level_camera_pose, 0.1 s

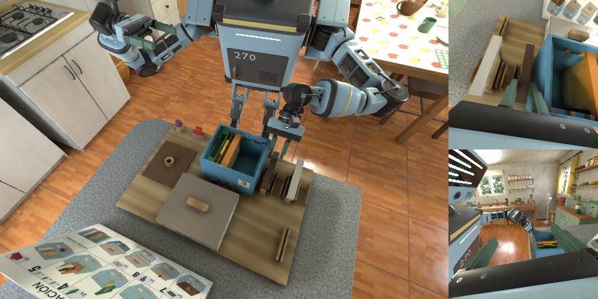R -194 364 641, 92 7 -39, -38 -16 -91, 110. L 159 630 381, -26 74 -61, -92 0 40, 26. Base. Camera 743, -2 84 55, 100 2 0
R452591410592507461462484409110 L540658345474574439408500540026 B500500500

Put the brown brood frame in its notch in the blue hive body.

L540659345
